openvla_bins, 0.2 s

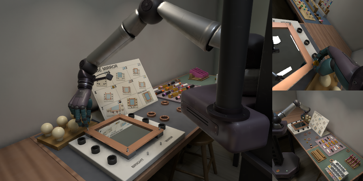R -202 130 786, 6 95 30, -22 31 -93, 15, tips 14 31 124, 24 61 126, 6 61 125, -10 43 56, -22 42 51. Base. Camera 436, -6 -95 -31

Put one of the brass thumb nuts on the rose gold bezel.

128 128 128 128 128 128 2 129 128 128 128 128 128 128 128 128 128 128 128 128 128 128 128 128 128
